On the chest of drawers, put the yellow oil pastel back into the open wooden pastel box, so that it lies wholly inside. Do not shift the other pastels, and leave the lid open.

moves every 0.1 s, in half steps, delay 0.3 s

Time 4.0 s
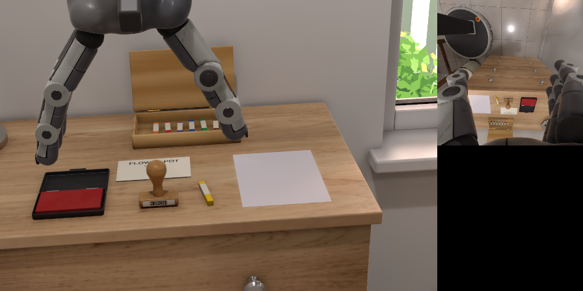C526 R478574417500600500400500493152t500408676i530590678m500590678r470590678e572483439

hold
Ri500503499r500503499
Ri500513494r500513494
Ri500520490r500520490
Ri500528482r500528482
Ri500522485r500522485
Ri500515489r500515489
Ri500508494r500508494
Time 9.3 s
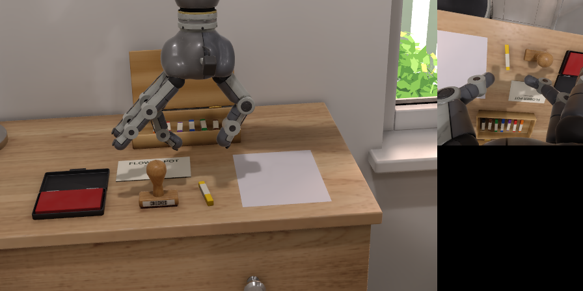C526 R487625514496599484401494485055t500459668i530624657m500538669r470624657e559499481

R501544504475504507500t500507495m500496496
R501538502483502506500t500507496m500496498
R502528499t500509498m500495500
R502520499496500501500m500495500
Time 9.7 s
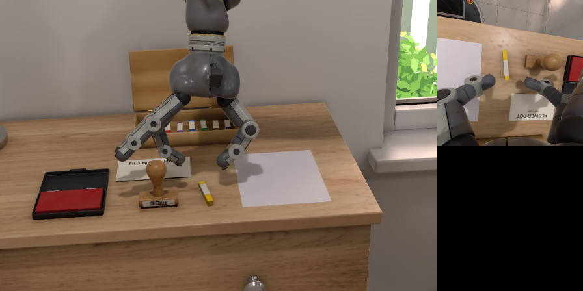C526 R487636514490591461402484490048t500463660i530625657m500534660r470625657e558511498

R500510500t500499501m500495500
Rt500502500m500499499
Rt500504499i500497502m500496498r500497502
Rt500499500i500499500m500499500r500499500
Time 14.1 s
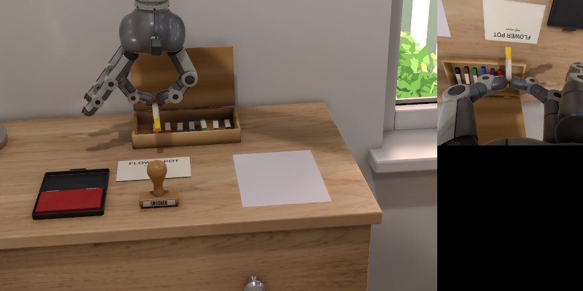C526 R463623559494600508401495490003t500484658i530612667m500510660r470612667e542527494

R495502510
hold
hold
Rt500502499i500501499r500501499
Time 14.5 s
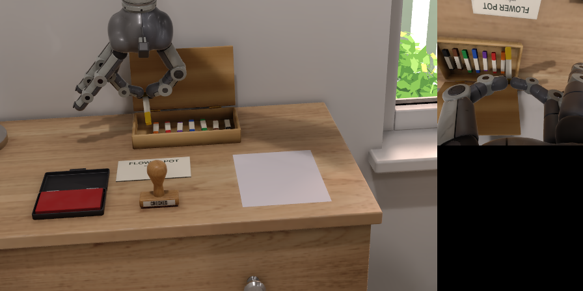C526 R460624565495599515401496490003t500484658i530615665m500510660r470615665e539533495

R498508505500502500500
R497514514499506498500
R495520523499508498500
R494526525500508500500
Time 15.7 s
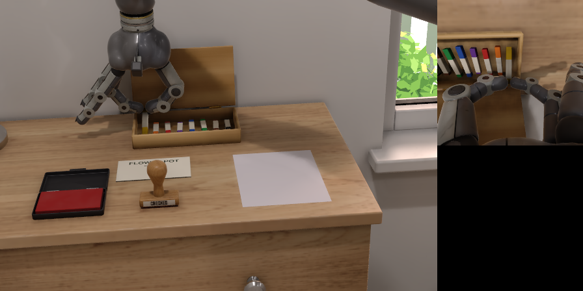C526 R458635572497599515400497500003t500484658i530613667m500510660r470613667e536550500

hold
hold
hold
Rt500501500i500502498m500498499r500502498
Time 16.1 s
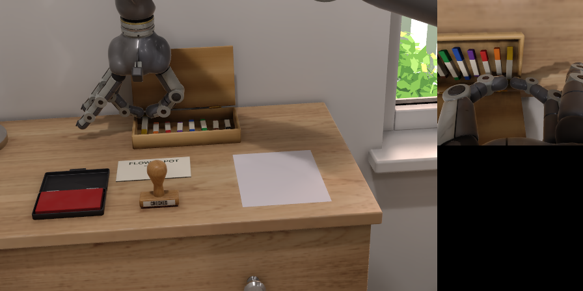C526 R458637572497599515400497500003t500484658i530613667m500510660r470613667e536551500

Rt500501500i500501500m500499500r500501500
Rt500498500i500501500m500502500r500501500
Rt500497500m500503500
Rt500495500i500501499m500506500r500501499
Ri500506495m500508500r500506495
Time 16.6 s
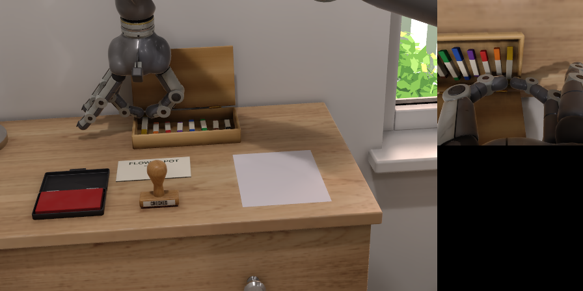C526 R458637572497599515400497500003t500484658i530612668m500510660r470612668e536551500

Ri500510492r500510492
hold
Ri500509493r500509493
Ri500505495r500505495
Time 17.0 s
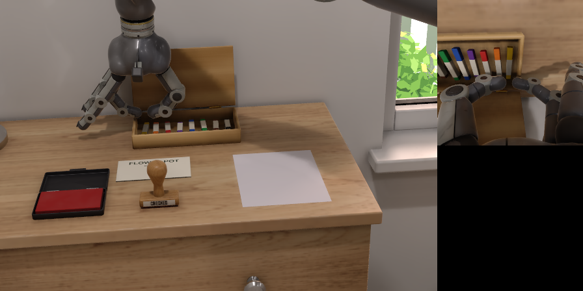C526 R458637572497599515400497500011t500480658i530611668m500515660r470611668e536551500

R502494499t500497500i500504497m500503500r500504497
R502486499t500497500
R503472497t500494500m500506500
R510458492
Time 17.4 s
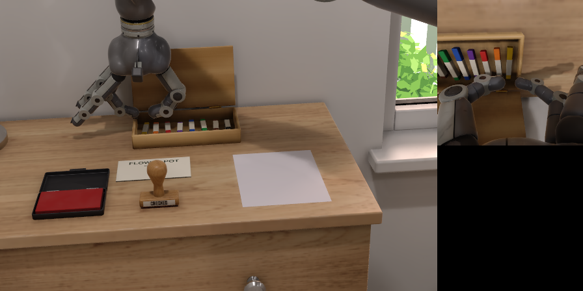C526 R458637572497599515400497500017t500479658i530622660m500519660r470622660e536551500

R518448485t500493500m500506500
R525442476
R532442471t500494500m500506500
R537444467t500495500
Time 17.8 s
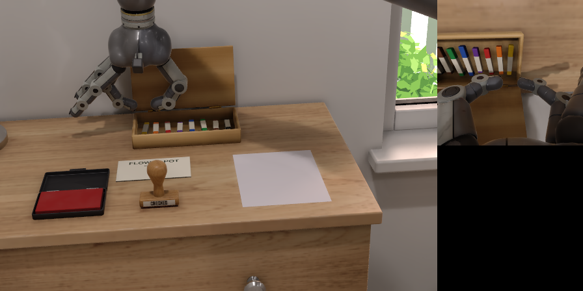C526 R460630571496599515400496500027t500474658i530624657m500524660r470624657e538541498

R537450467t500494501m500506500
R532458471t500495500m500505500
R524468479
R514476486
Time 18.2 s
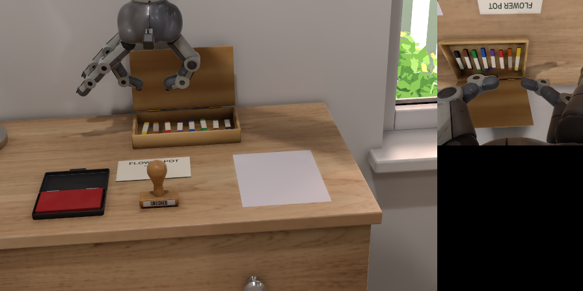C526 R467617564496599515400496500039t500468658i530624657m500530660r470624657e544522492

R508484493
hold
hold
hold
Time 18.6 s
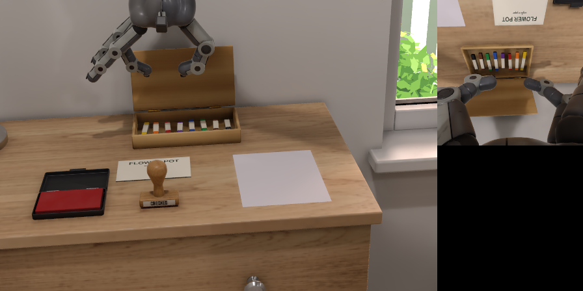C526 R471611560496599515400496500047t500464658i530624657m500534660r470624657e547515489

hold
hold
hold
hold
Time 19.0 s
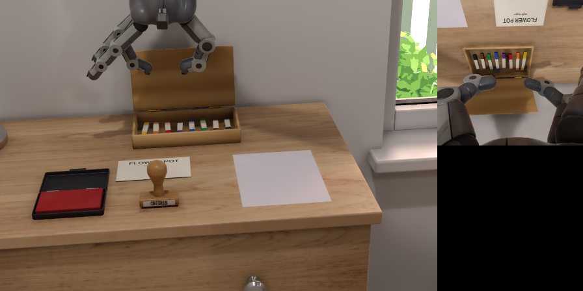C526 R472611560497599515400497500047t500464658i530624657m500535660r470624657e547515489

hold
hold
hold
hold
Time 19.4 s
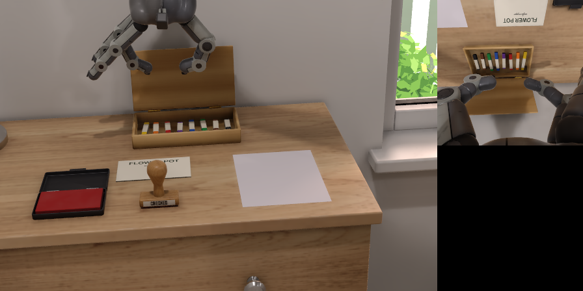C526 R472611560497599515400497500047t500464658i530624657m500535660r470624657e547515489

hold
hold
hold
hold
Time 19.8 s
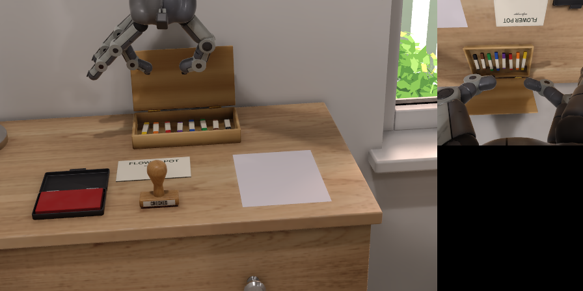C526 R472610560497599515400497500047t500464658i530624657m500535660r470624657e547515489

done
